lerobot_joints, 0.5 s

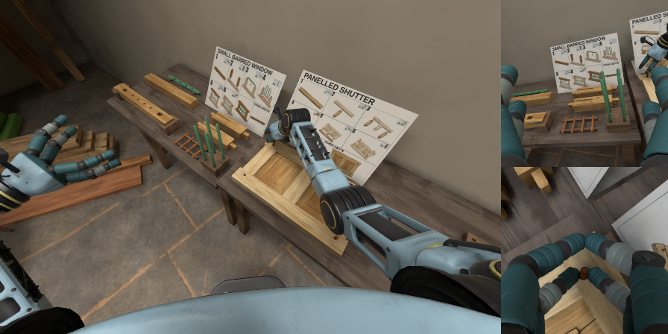R joints 38 0 -10 56 11 -61 82, 677 -159 80, 51 15 -85, 26 -97 -1, 0, tips 19 -6 130, 19 7 131, -19 10 131, -19 -12 131. L joints -11 12 44 129 -87 74 -154, 436 317 361, 80 -60 -7, -60 -76 -25, 112, tips 19 66 131, 19 -66 131, -19 -66 131, -19 66 131. Torso joints 789. Base. Camera 124 -6 677, 56 -6 -83, -10 -100 0
{"right_j1.pos": 37.8, "right_j2.pos": 0.2, "right_j3.pos": -9.8, "right_j4.pos": 56.0, "right_j5.pos": 11.2, "right_j6.pos": -61.3, "right_j7.pos": 82.1, "right_grip.pos": 0, "right_thumb_x.pos": 18.6, "right_thumb_y.pos": -5.9, "right_thumb_z.pos": 130.4, "right_index_x.pos": 18.6, "right_index_y.pos": 7.3, "right_index_z.pos": 130.6, "right_middle_x.pos": -18.6, "right_middle_y.pos": 10.0, "right_middle_z.pos": 131.1, "right_ring_x.pos": -18.6, "right_ring_y.pos": -12.2, "right_ring_z.pos": 131.0, "left_j1.pos": -11.4, "left_j2.pos": 12.3, "left_j3.pos": 43.6, "left_j4.pos": 129.1, "left_j5.pos": -86.9, "left_j6.pos": 73.9, "left_j7.pos": -154.2, "left_grip.pos": 100, "left_thumb_x.pos": 18.6, "left_thumb_y.pos": 66.1, "left_thumb_z.pos": 131.0, "left_index_x.pos": 18.6, "left_index_y.pos": -66.1, "left_index_z.pos": 131.0, "left_middle_x.pos": -18.6, "left_middle_y.pos": -66.1, "left_middle_z.pos": 131.0, "left_ring_x.pos": -18.6, "left_ring_y.pos": 66.2, "left_ring_z.pos": 131.0, "t1.pos": 789.0, "forward.pos": 0.0, "left.pos": 0.0, "turn_left.pos": 0.0}

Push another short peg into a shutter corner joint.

{"right_j1.pos": 38.0, "right_j2.pos": 0.0, "right_j3.pos": -9.7, "right_j4.pos": 53.1, "right_j5.pos": 11.2, "right_j6.pos": -58.7, "right_j7.pos": 81.6, "right_grip.pos": 0, "right_thumb_x.pos": 18.6, "right_thumb_y.pos": -4.3, "right_thumb_z.pos": 129.6, "right_index_x.pos": 18.6, "right_index_y.pos": 4.4, "right_index_z.pos": 128.7, "right_middle_x.pos": -18.6, "right_middle_y.pos": 3.7, "right_middle_z.pos": 128.4, "right_ring_x.pos": -18.6, "right_ring_y.pos": -6.3, "right_ring_z.pos": 129.1, "left_j1.pos": -11.4, "left_j2.pos": 12.3, "left_j3.pos": 43.6, "left_j4.pos": 129.1, "left_j5.pos": -86.9, "left_j6.pos": 73.9, "left_j7.pos": -154.2, "left_grip.pos": 100, "left_thumb_x.pos": 18.6, "left_thumb_y.pos": 66.1, "left_thumb_z.pos": 131.0, "left_index_x.pos": 18.6, "left_index_y.pos": -66.2, "left_index_z.pos": 131.0, "left_middle_x.pos": -18.6, "left_middle_y.pos": -66.2, "left_middle_z.pos": 131.0, "left_ring_x.pos": -18.6, "left_ring_y.pos": 66.2, "left_ring_z.pos": 131.0, "t1.pos": 789.0, "forward.pos": -0.1, "left.pos": 0.1, "turn_left.pos": 0.0}
